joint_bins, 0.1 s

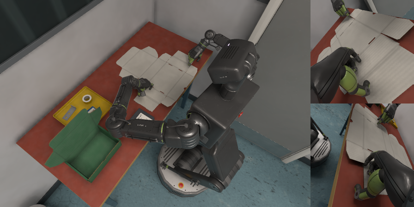R joints 9 63 -8 91 101 -83 -77, 385 -388 887, 1 2 -100, 18 98 3, 38, tips 15 10 114, 15 83 115, 6 43 74, -10 40 66, -22 39 60. L joints 73 32 -90 88 105 -53 -51, 458 35 888, -1 -2 -100, 9 100 -2, 37, tips 15 -11 113, 15 -83 115, 6 -43 74, -10 -40 66, -21 -39 60. Torso joints 456. Base. Camera -55 546 1969, 33 -39 -86, -73 -68 3

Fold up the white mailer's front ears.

136 126 123 129 124 125 132 102 128 128 128 128 128 127 128 128 128 128 128 128 128 128 128 134 128 122 135 116 130 152 99 128 128 128 128 128 128 128 128 128 128 128 128 128 128 128 128 128 128 128
